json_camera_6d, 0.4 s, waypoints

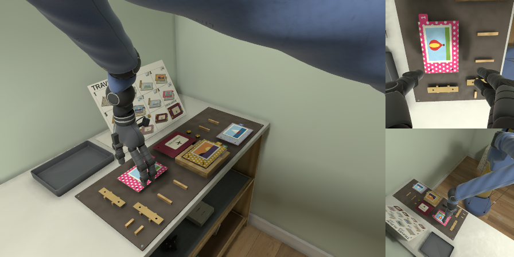R -192 130 817, 1 85 52, 74 34 -58, 118, tips 0 -71 177, 15 70 178, -15 69 178. Base. Camera 633, 0 -85 -53
{"arm": {"position": [-0.192, 0.130, 0.817], "rotation": [0.670, -0.396, 0.628, 0.742, 0.342, -0.577], "gripper": 0.118, "thumb": [0.000, -0.071, 0.177], "index": [0.015, 0.070, 0.178], "middle": [-0.015, 0.069, 0.178]}, "base": [0.000, 0.000, 0.000]}

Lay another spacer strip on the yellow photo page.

{"arm": {"position": [-0.261, 0.172, 0.783], "rotation": [0.684, -0.389, 0.617, 0.729, 0.349, -0.589], "gripper": 0.118, "thumb": [0.000, -0.071, 0.177], "index": [0.015, 0.070, 0.178], "middle": [-0.015, 0.069, 0.178]}, "base": [0.000, 0.000, 0.000]}
